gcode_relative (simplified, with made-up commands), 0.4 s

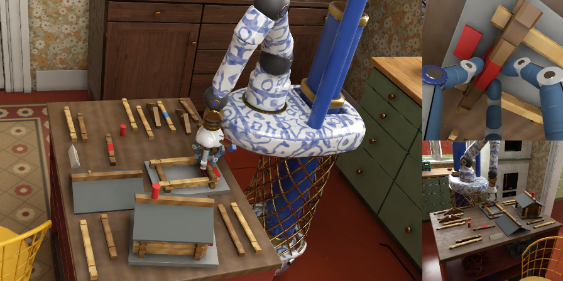R 299 135 66, -5 -1 -100, 100 1 -5, 21, tips 0 -20 147, 14 11 145, -14 11 145. Base. Camera 876 1330 1077, -36 -74 -57, -93 32 17

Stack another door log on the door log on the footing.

G91 G1 X0.0 Y0.9 Z-4.8 A0.2 B0.2 C0.0 S5.3
